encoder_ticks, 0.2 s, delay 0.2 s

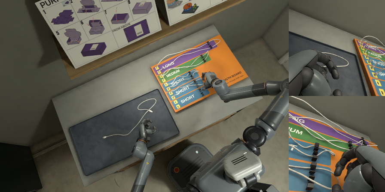R joints 79 101 -119 131 22 -49 122, 489 -365 60, 8 11 -99, 80 -60 0, 6, tips 17 31 108, 25 62 109, 6 44 75, -13 40 67. L joints 23 74 -56 127 43 -16 95, 485 79 83, -12 -84 -53, -98 2 19, 10, tips 17 -28 107, 26 -64 109, 6 -44 75, -13 -40 67. Torso joints 649. Base. Camera 286 218 1508, 25 -14 -96, -63 -77 -5
2943,3202,691,3541,2295,1489,3437,6,17,31,108,25,62,109,6,44,75,-13,40,67,2309,2893,1409,3498,2539,1863,3133,10,17,-28,107,26,-64,109,6,-44,75,-13,-40,67,649,0,0,2048

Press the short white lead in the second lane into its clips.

2916,3161,692,3514,2263,1490,3480,6,17,31,108,25,63,109,6,44,75,-13,40,67,2308,2893,1409,3498,2539,1863,3133,10,17,-28,107,26,-65,109,6,-44,74,-13,-40,66,649,0,0,2048
